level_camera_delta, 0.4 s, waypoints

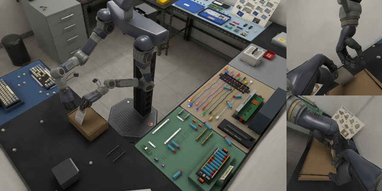R -427 1151 917, 7 100 2, 42 -2 -91, 23, tips 15 28 125, 21 66 125, 4 66 125, -12 66 122, -27 69 109. L -354 1128 875, -46 74 -48, 51 67 54, 0, tips 15 -43 124, 23 -53 125, 7 -54 124, -10 -43 56, -22 -41 51. Base. Camera 2075, 2 75 66, 100 -3 0

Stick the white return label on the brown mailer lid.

R533517467t500500500i500500500m500500500r500500500l500499500 L519536520500500500500t503492497i499506498m499505498r500501500l500500500 B500500500
